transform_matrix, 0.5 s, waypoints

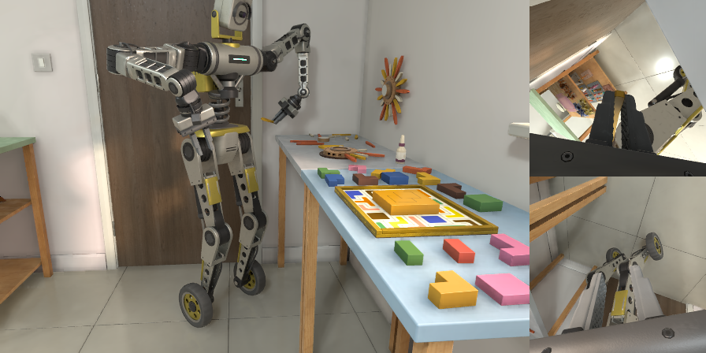R 382 -410 941, -8 39 -92, -30 -89 -35, 28. L -41 404 926, -54 -44 -71, 83 -18 -53, 9. Base. Camera 1255 -1100 1145, -65 71 -26, 74 67 0
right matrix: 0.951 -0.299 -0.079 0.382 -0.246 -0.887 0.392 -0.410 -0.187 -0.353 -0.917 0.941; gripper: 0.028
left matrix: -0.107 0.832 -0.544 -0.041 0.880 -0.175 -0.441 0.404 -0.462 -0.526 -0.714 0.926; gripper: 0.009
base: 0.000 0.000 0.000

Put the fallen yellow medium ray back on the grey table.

right matrix: 0.951 -0.299 -0.079 0.382 -0.247 -0.887 0.392 -0.410 -0.187 -0.353 -0.917 0.941
left matrix: 0.390 0.848 -0.359 0.047 0.855 -0.479 -0.200 0.461 -0.341 -0.229 -0.912 0.899; gripper: 0.007
